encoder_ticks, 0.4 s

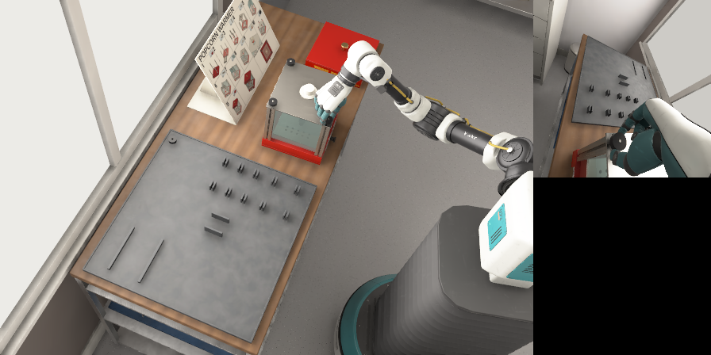R joints 40 43 98 72 -102 -30, 511 -371 237, 0 0 -100, 66 75 0, 13, tips 14 27 125, 15 65 126, 7 45 70, -10 42 62, -22 41 56. Torso joints 342. Base. Camera 656 686 1583, 1 -52 -86, -99 -14 8
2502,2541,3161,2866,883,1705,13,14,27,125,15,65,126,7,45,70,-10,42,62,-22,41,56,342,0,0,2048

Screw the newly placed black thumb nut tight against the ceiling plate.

2501,2540,3162,2864,883,1706,15,4,27,125,26,66,126,7,44,70,-10,42,61,-22,41,56,342,0,0,2048
